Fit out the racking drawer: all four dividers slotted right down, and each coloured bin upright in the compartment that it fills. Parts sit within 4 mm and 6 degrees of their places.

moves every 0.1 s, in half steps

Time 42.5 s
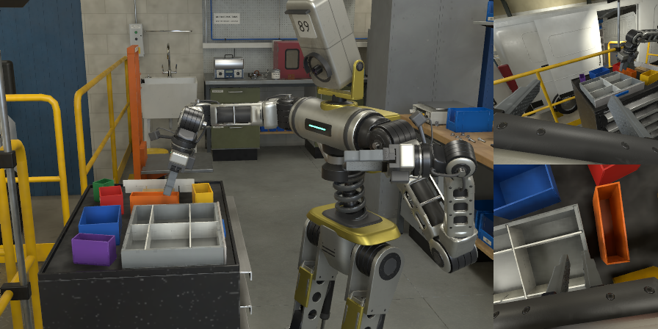C515 R444623623467594496492501600021e462581696 L550574525402507520521541589110e619633546

R473506609503502482500
R473504609503502482500
R471504609503502482500
R471504609503502482500
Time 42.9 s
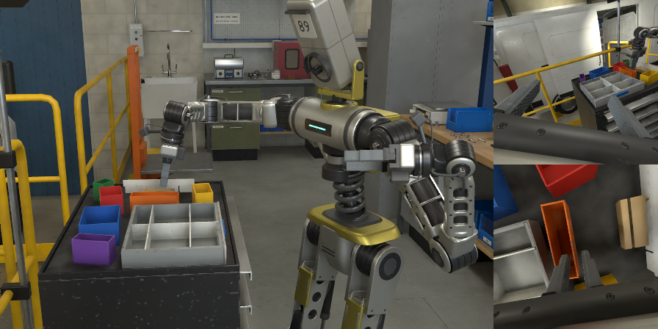C515 R438624649481598499493500600021e468581716 L550574525402507520521541589110e619633546

R474504607501502484500
R474504607501502484500
R474506605503502482500
R476506599503500484500
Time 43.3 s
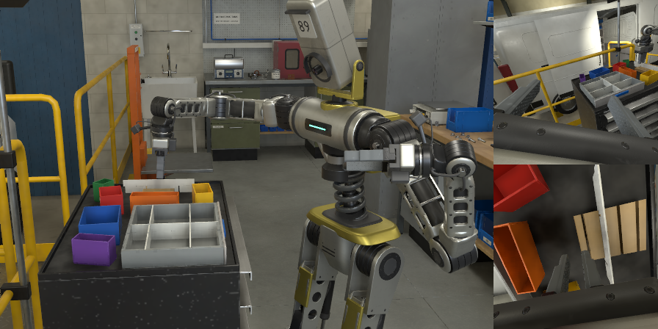C515 R432625672494600499495500600021e477580729 L550574525402507520521541589110e619633546

R481508581502500488500
R485510561502502490500
R490510538
R493510520500500498500
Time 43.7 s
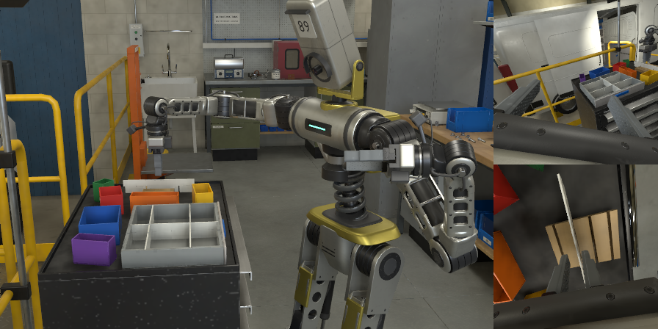C515 R429627684500600500495500600021e481580734 L550574525402507520521541589110e619633546

hold
hold
hold
hold
hold
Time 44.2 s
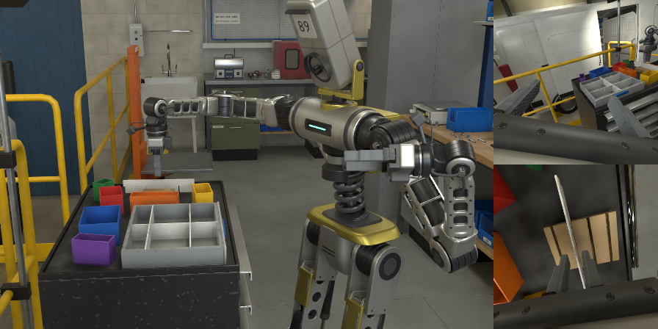C515 R429628684500600500495500600021e481580734 L550574525402507520521541589110e619633546

R500500498
hold
hold
hold
R500510500
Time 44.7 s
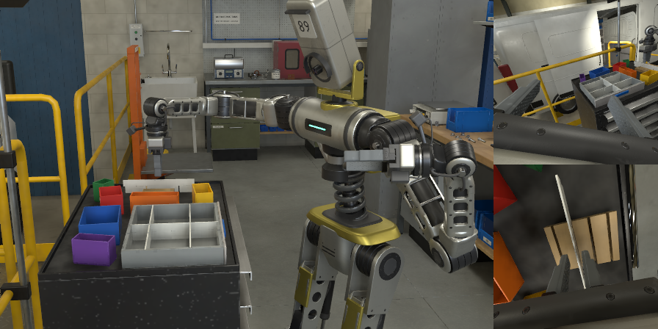C515 R429628684500600500495500600021e481580734 L550574525402507520521541589110e619633546

R500520500
R500534500
R500542500
R500536500
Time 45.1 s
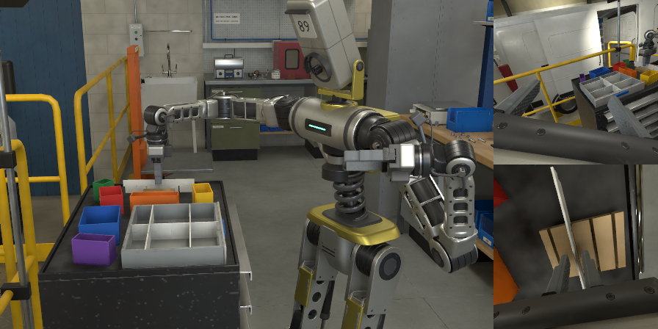C515 R429635684500600500495500600021e481581734 L550574525402507520521541589110e619633546

R500524500
R500512500
R500504500500500498500
hold
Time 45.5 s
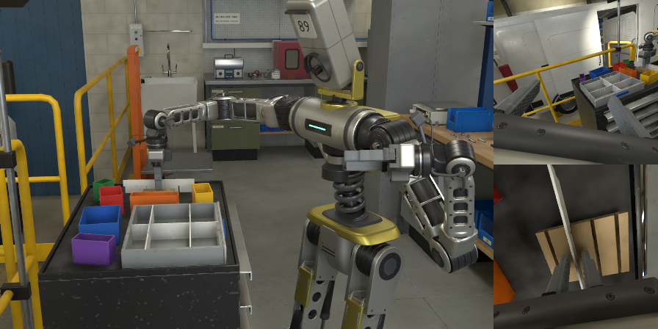C515 R429638684500600500495500600021e481582734 L550574525402507520521541589110e619633546

R500500500500500500480
Re500490502
hold
R500498500
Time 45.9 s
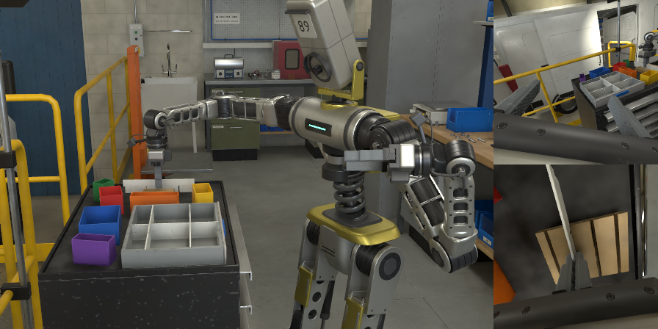C515 R429637684500600500495500600002e481580734 L550574525402507520521541589110e619633546

hold
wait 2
R500490500
R500476500
R500454498
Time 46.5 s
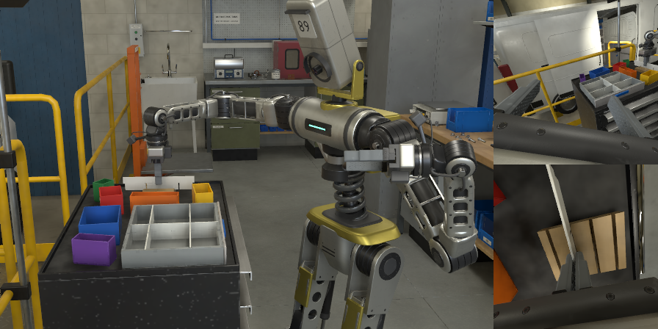C515 R429635684500600500495500600002e481580734 L550574525402507520521541589110e619633547

R500438496500498500500
R503432486500488500500
R507436474500478500500
R512452458500464500500
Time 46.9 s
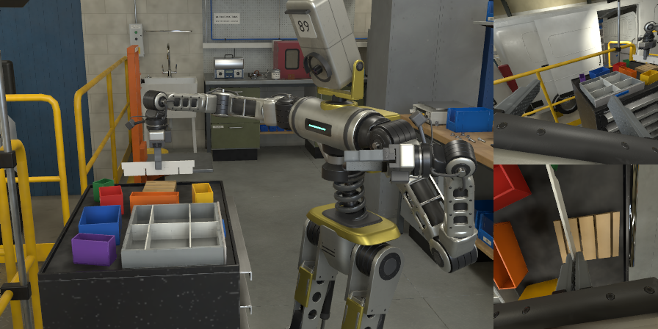C515 R430620680500600500484500599002e479578732 L550574525402507520521541589110e619633547

R514472443500452500500
R515490431500442500500
R517500423500436500500
R519504421500432500500
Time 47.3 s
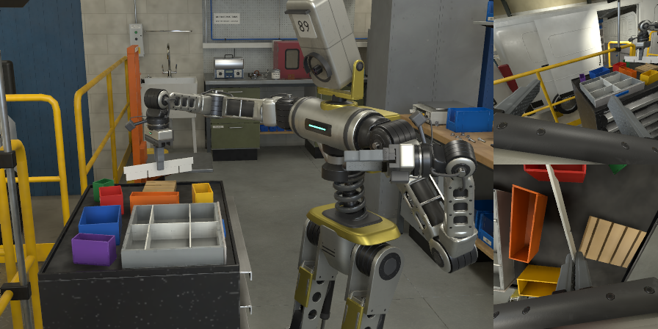C515 R434618665500600500443500582002e474578725 L550574525402507520521541589110e619633547

R519504421500432500500
R517504421500432500500
R517504423500434500500
R519504423500434500500
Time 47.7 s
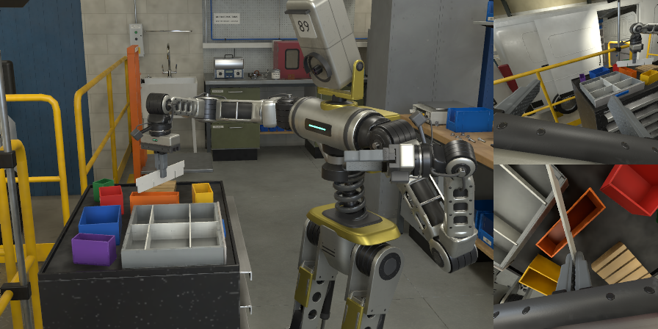C515 R437619648500600500410500544002e467579714 L550574525402507520521541589110e619633547

R519502421500432500500e476494441
R519502421500432500500
R519504421498432500500
R519504421498432500500
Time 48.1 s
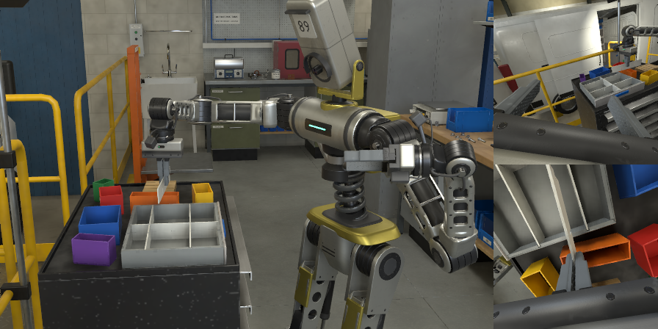C515 R442620631500600500400500494002e462579700 L550574525402507520521541589110e619633546

R519504421500432500500
R519504421500432500500
R517504421500432500500
R517502421500432500500
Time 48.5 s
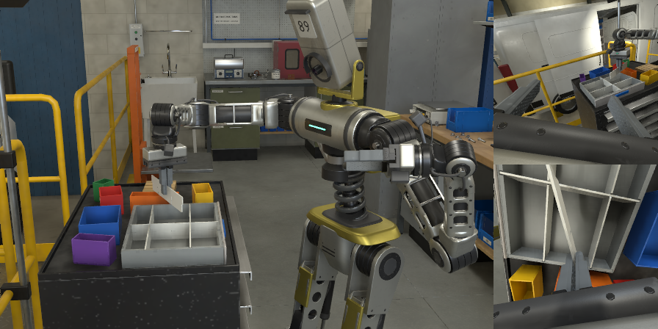C515 R446621614500600500416500446002e460579685 L550574525402507520521541589110e619633546

R519502421500432500500
R519504421500432500500
R519504421498432500500
R519502421498432500500
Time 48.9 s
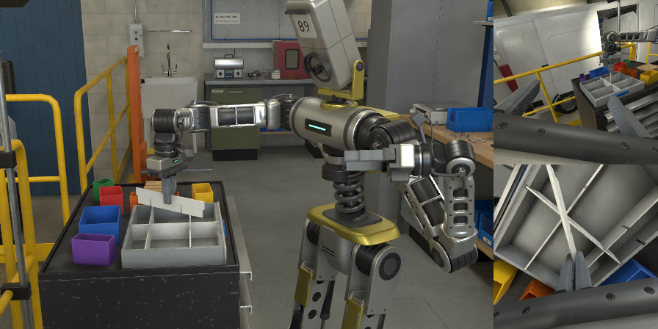C515 R450622596500600500452500412002e462578669 L550574525402507520521541589110e619633546

R517504423500434500500
R517508427500436500500
R517510431500440500500
R512512444498452502500
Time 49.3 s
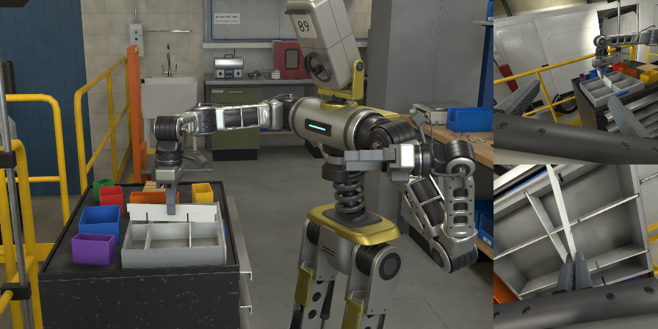C515 R453624581500600501496501400002e467577653 L550574525402507520521541589110e619633546

R510514460498466502500
R505514478500480500500
R502512488500490500500
hold
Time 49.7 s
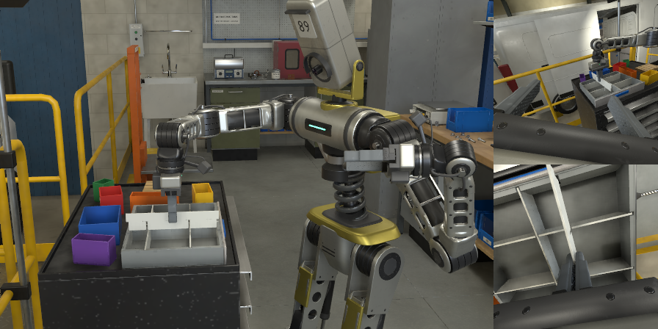C515 R454626576500600500509500400002e469578647 L550574525402507520521541589110e619633546

R502502500
hold
R500500500
hold
R500502500
